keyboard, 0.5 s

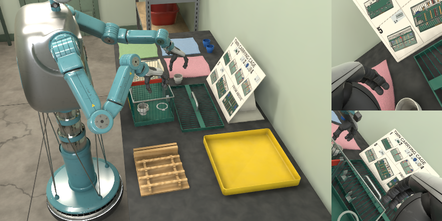R -45 847 1300, 12 99 7, 86 -14 49, 57, tips 15 10 124, 21 83 126, 4 82 125. L 65 957 1676, -5 100 -3, -90 -6 -43, 75, tips 15 -2 125, 21 -91 125, 4 -92 125. Base. Camera 1855, 0 60 80, 100 1 0

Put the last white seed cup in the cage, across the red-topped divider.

L> d2 f46 s1 x14 thumb 0 1 0
